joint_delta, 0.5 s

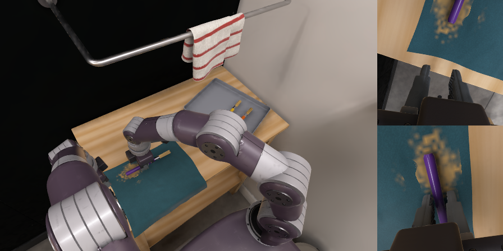R joints -27 21 39 69 -2 48 -60, 466 12 22, 5 -1 -100, 100 -3 5, 21. L joints 1 7 41 83 14 48 -91, 459 157 65, 4 -18 -98, -99 -16 -1, 30. Torso joints 635. Base. Camera 92 150 785, 45 -40 -80, -58 -81 8

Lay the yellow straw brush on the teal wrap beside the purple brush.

R621385519593518477322508
